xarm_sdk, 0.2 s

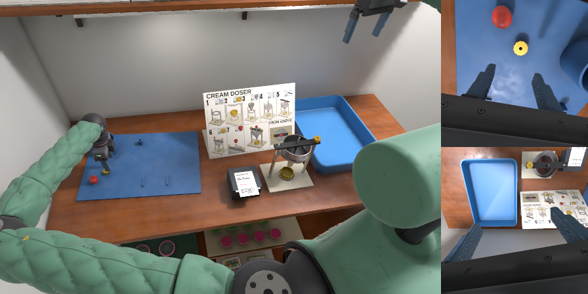R 584 -376 602, 0 0 -100, 0 100 0, 110. L 838 469 88, 0 0 -100, 96 -29 0, 60. Base. Camera 16 380 1004, 59 -30 -75, -41 -91 4
right.set_servo_cartesian([583.9, -375.8, 601.8, -179.9, -0.1, -180.0])
right.set_gripper_position(850)
left.set_servo_cartesian([837.6, 469.5, 88.0, -179.8, 0.2, 73.2])
left.set_gripper_position(462)
base.move(0.0, 0.0, 0.0)

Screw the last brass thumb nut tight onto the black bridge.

right.set_servo_cartesian([583.4, -375.5, 599.9, -179.9, 0.0, -180.0])
left.set_servo_cartesian([846.3, 490.0, 60.3, -179.9, -0.2, 77.8])
base.move(-0.1, 0.0, 0.0)
